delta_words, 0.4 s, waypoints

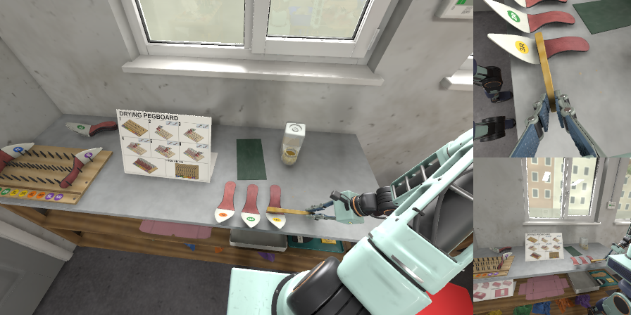R 296 719 337, -49 83 26, 11 -24 96, 13. Base. Head 6 49. Camera 757, 0 75 66, 100 0 0

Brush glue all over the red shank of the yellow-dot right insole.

R right 1 down 2 tipaway 0 close 4 B500500500 E499500
